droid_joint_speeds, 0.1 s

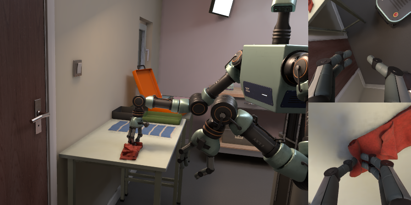R joints 30 24 63 26 -91 -57, 570 -420 23, 7 7 -99, 69 71 10, 7, tips 0 -15 147, 12 10 146, -12 10 146. L joints 6 26 125 47 -106 -21, 446 233 166, 24 -33 -91, -65 65 -40, 36, tips 0 27 145, 12 -26 146, -12 -26 147. Torso joints 727. Base. Camera 706 1040 538, -15 -97 -19, -99 15 5

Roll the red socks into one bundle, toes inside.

[0.01, -0.01, 0.00, -0.01, 0.00, 0.00, 1.00, 0.000, 0.000, 0.000, 0.000, -0.011, -0.004, 0.000, -0.011, -0.004, 0.00, 0.00, 0.00, 0.00, 0.00, 0.00, 0.71, 0.000, 0.000, 0.000, 0.000, 0.000, 0.000, 0.000, 0.000, 0.000, 0.000, 0.000, 0.000, 0.00]
